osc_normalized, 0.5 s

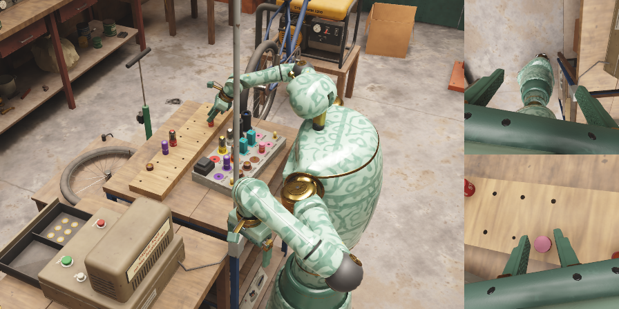R 592 -425 85, 53 15 -84, 26 -97 -1, 37. L 152 452 334, 0 -1 -100, 90 -43 0, 110. Base. Camera -83 1302 1390, 24 -73 -64, -95 -31 0

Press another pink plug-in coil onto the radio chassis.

[0.003, -0.002, -0.117, 0.000, 0.000, 0.000, 0.32, 0.000, 0.000, 0.000, 0.000, 0.000, 0.000, -1.00, 0.000, 0.000, 0.000]
